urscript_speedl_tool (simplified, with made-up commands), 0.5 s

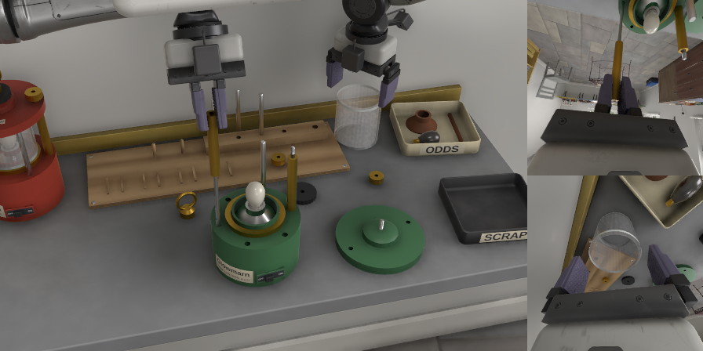R 168 683 1034, 0 100 0, 80 0 -60, 94. L -69 528 725, 11 85 -52, 98 0 20, 13. Base. Camera 786, 0 65 76, 100 0 0

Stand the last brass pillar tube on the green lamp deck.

right: speedl(in_tool([0.000, 0.000, 0.000, 0.00, 0.00, 0.00]), a=5)
right: rq_move(0)
left: speedl(in_tool([0.007, 0.000, 0.011, 0.00, 0.00, 0.00]), a=5)
left: rq_move(231)
set_base([0.000, 0.000, 0.000])
